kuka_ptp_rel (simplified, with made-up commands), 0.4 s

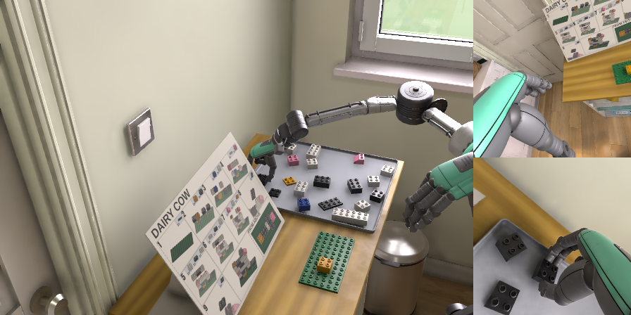R joints -49 112 54 80 77 -52 42, 630 -501 26, 0 -1 -100, 91 -42 0, 30, tips 15 24 124, 24 68 125, 6 69 125, -10 41 66, -21 39 60. L joints 148 43 -70 116 106 -110 76, 349 95 346, 0 0 -100, -100 0 0, 96, tips 15 12 123, 21 -106 124, 4 -106 125, -13 -107 122, -28 -104 102. Torso joints 160. Base. Camera 691 751 909, 1 -84 -54, -100 2 -5

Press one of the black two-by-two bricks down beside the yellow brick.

R: PTP_REL {A1 8.17, A2 -6.15, A3 0.13, A4 12.35, A5 -4.45, A6 -8.96, A7 4.34}
R: GRIP(13.4)
R: SET_thumb({thumb_x 0.9, thumb_y 6.3, thumb_z -2.2})
R: SET_index({index_x -0.9, index_y -1.8, index_z -0.7})
R: SET_middle({middle_x 0.0, middle_y -0.9, middle_z -0.6})
R: SET_ring({ring_x 0.0, ring_y 0.0, ring_z -1.8})
R: SET_little({little_x -0.1, little_y 0.0, little_z -1.4})
